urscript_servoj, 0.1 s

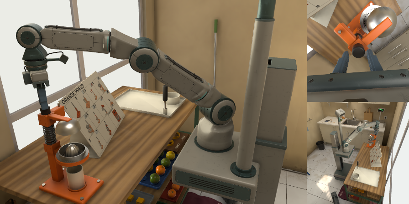R joints -44 46 -20 39 15 97 160, 570 387 334, -1 2 -100, -78 63 2, 42. Torso joints 490. Base. Camera -108 1010 702, 37 -84 -40, -92 -40 -1
servoj([-0.7600, 0.8019, -0.3413, 0.6745, 0.2668, 1.6896, 2.7971])
rq_move(158)
set_torso([0.490])
set_base([0.000, 0.000, 0.0000])

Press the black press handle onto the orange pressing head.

servoj([-0.7396, 0.7621, -0.3444, 0.6626, 0.2614, 1.7413, 2.7776])
set_base([0.000, 0.000, 0.0001])
